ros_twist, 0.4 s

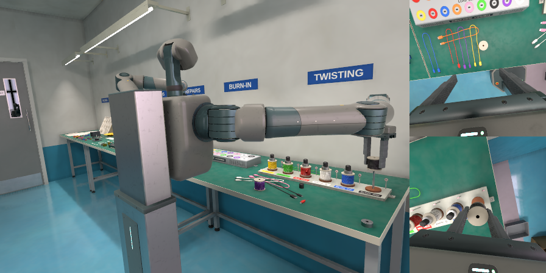R 706 -510 135, 0 0 -100, -41 -91 0, 53. L 430 447 283, 0 0 -100, 0 -100 0, 128. Base. Camera -482 -752 456, 66 73 -16, 73 -68 -6

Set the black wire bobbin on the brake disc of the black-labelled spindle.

right_twist: {linear: {x: 0.001, y: 0.000, z: -0.071}, angular: {x: 0.00, y: 0.00, z: 0.00}}
right_gripper: {position: 0.043}
left_twist: {linear: {x: 0.000, y: 0.000, z: 0.000}, angular: {x: 0.00, y: 0.00, z: 0.00}}
left_gripper: {position: 0.128}
cmd_vel: {linear: {x: 0.000, y: 0.000}, angular: {z: 0.000}}
